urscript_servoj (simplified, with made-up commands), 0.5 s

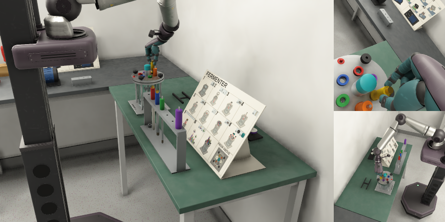R joints 1 79 51 78 -21 42 -85, 449 353 235, -1 0 -100, -50 86 1, 6, tips 15 31 124, 16 59 125, 6 45 62, -10 43 56, -22 42 51. Torso joints 977. Base. Camera 75 -1169 711, 26 86 -43, 96 -28 0
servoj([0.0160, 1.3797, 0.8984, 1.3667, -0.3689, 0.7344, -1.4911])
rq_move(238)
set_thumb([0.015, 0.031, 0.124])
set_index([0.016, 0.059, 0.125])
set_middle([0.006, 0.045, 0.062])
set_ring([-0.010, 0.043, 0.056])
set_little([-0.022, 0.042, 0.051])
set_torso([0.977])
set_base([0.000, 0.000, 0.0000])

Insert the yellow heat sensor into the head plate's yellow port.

servoj([0.0145, 1.3995, 0.8904, 1.3601, -0.3750, 0.7214, -1.5014])
rq_move(255)
set_thumb([0.017, 0.045, 0.120])
set_index([0.018, 0.046, 0.121])
set_little([-0.021, 0.042, 0.051])
set_base([0.000, 0.000, 0.0001])
